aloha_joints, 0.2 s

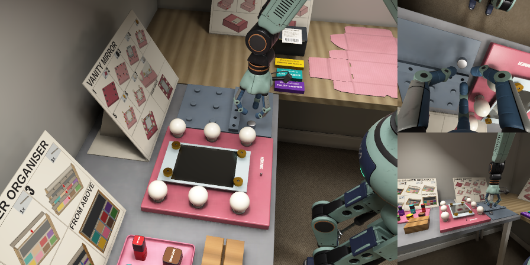R joints 14 27 119 5 26 -93, 391 -103 80, 0 0 -100, 27 96 0, 32, tips 0 -24 145, 21 12 144, -20 12 145. Torso joints 277. Base. Camera 407 822 841, 12 -72 -68, -99 -17 1
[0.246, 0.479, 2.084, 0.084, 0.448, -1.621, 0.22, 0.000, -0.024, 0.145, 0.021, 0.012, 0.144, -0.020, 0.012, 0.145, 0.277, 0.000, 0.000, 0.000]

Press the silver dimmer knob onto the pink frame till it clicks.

[0.252, 0.523, 2.082, 0.078, 0.399, -1.699, 0.19, 0.000, -0.019, 0.143, 0.014, 0.008, 0.142, -0.013, 0.008, 0.142, 0.277, 0.000, 0.000, 0.000]
